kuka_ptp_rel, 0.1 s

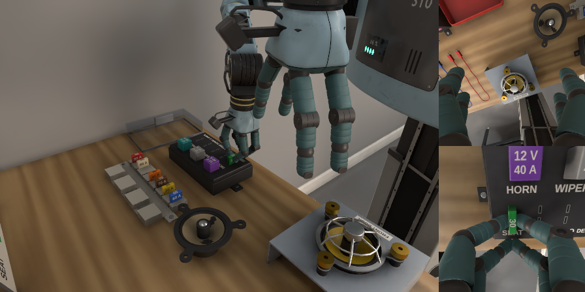R joints 93 53 -122 131 70 -67 149, 328 -171 901, 2 0 -100, 39 -92 1, 1, tips 18 -8 128, 19 10 130, -19 5 129, -19 -4 129. L joints 113 53 -91 121 -69 97 -21, 376 166 1156, 0 0 -100, 0 -100 0, 112, tips 19 66 131, 19 -66 131, -19 -66 131, -19 66 131. Torso joints 766. Base. Camera 536 452 1328, -21 -83 -52, -97 24 1

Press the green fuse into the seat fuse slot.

R: PTP_REL {A1 -0.05, A2 -0.16, A3 0.13, A4 0.25, A5 -0.10, A6 -0.17, A7 0.42}
R: GRIP(0.1)
L: PTP_REL {A1 0.06, A2 0.12, A3 0.05, A4 0.23, A5 0.05, A6 0.00, A7 0.12}
